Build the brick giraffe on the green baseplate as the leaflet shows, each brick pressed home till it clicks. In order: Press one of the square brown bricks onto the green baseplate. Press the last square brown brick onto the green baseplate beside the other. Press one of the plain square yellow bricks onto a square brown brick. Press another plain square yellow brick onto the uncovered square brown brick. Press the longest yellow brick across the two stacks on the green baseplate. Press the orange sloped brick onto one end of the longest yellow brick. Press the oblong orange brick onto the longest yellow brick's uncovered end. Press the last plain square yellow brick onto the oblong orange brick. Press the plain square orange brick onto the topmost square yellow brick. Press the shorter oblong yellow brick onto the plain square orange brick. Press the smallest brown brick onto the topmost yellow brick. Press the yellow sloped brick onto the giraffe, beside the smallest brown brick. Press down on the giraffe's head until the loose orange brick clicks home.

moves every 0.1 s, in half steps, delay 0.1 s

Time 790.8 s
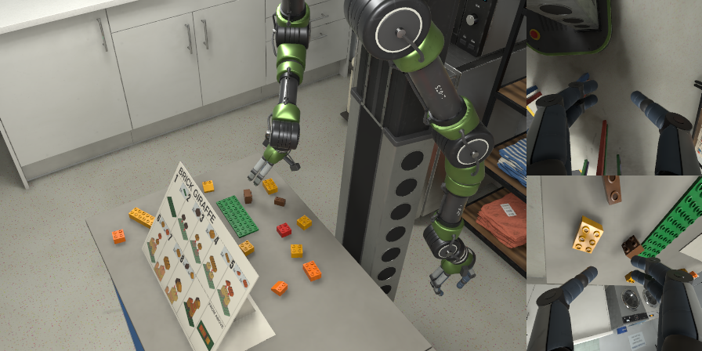C542 R489780551451587501467483407047t500467646i512531647m488531647e510694612 L627827483502600500598498520046t500532645i512469647m488469647e601686478

R470506470518430522500
R467508468518440522500
R470510470515458519500
R477514478513472515500
R486510487509486509500
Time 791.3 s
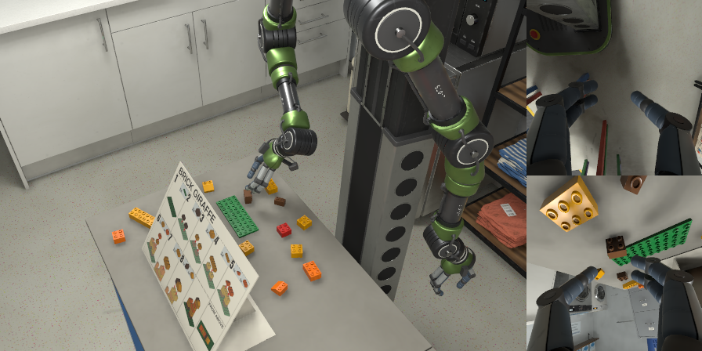C542 R483781544441579487513494401047t500467646i512531647m488531647e504695608 L627827483502600500598498520046t500532645i512469647m488469647e601686478

hold
hold
hold
hold
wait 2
R498514499502500501500t500502500i500499500m500498500
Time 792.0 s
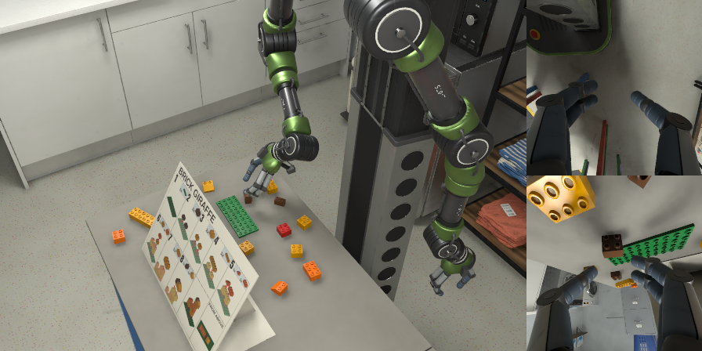C542 R482782543439578487518497402047t500467646i512531647m488531647e504696607 L627827483502600500598498520046t500532645i512469647m488469647e601686478

R496530498504502502500t500506499i500496499m500496499
R496544498t500502500i500498500m500498500
R497548496504502502500t500506499i500495499m500495499
R498542499t500498500i500500501m500501500
R499534497
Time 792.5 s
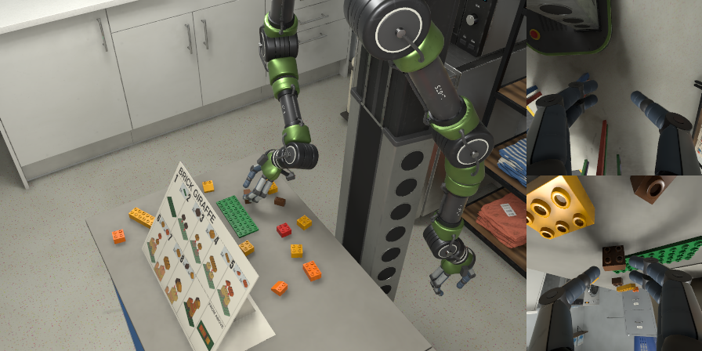C542 R482790543438577489517499401038t500472645i512528646m488527646e505698601 L627827483502600500598498520046t500532645i512469647m488469647e601686478

R499522502
Ri500501500
hold
Rt500503501i500496500m500497501
Rt500510500i500495500m500490500
Rt500510500m500490500
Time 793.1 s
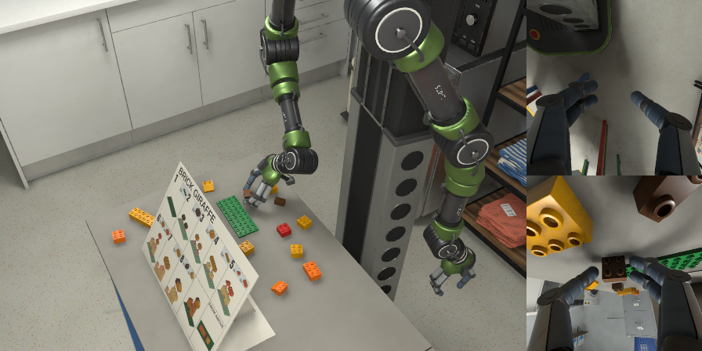C542 R482792543438577489516499401041t500471645i512528647m488528647e505698600 L627827483502600500598498520046t500532645i512469647m488469647e601686478

Rt500505500i500495500m500495500
R499502502t500499500i500495500m500501500
Rt500499500i500495500
Ri500494500
hold
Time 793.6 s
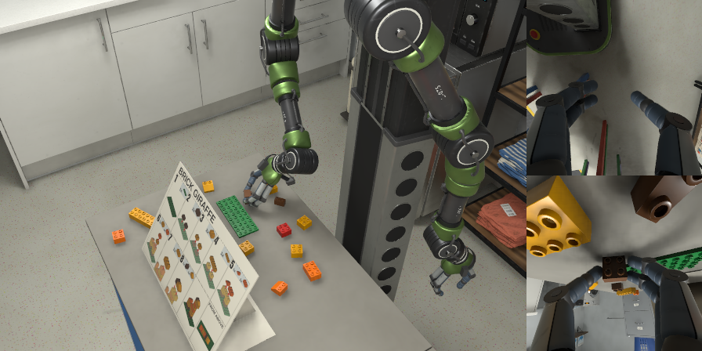C542 R482792543438577489517499401032t500476646i512526647m488524647e505698600 L627827483502600500598498520046t500532645i512469647m488469647e601686478

Ri500494500
Rt500503499i500497499m500498499
Rt500507498i500494498m500494499
Rt500511496i500491497m500491498
Rt500510497
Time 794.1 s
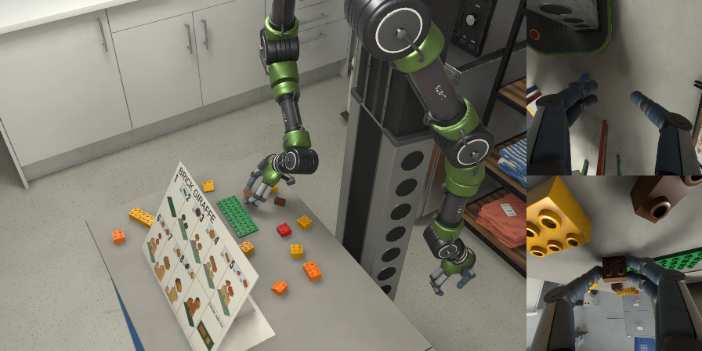C542 R482793543438577489517499401028t500478645i512523646m488523646e505698600 L627827483502600500598498520046t500532645i512469647m488469647e601686478

hold
hold
Rm500491498
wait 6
R499482502
R498464504501498498500
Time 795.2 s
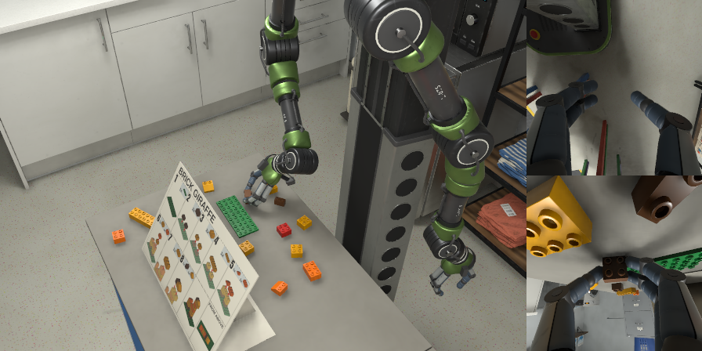C542 R482792543438577489517499401027t500479645i512523646m488522647e505698600 L627827483502600500598498520046t500532645i512469647m488469647e601686478

R496456505503492484500t500507498i500493498m500493497
R493464510507484468500t500506499i500495499m500494498
R489476517511478454500
R487484522513474451500
R486490529515474452500
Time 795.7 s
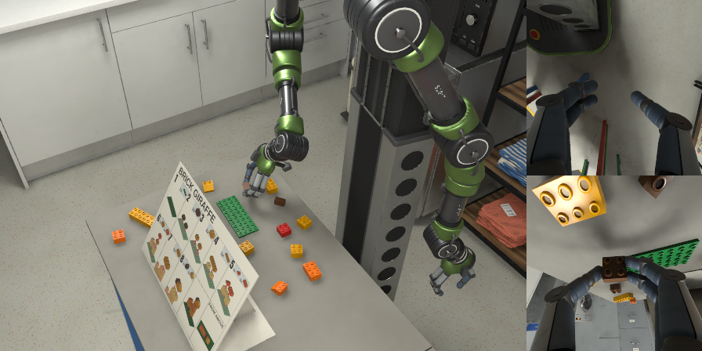C542 R481786545458590488527500404028t500478645i512523646m488522646e514694610 L627827483502600500598498520046t500532645i512469647m488469647e601686478

R485494531517474452500
R484498532519474452500
R482502536523472449500t500508498i500494499m500493498
R480504541529468445500t500509497
R478510545534466439500t500510497i500493498m500492498
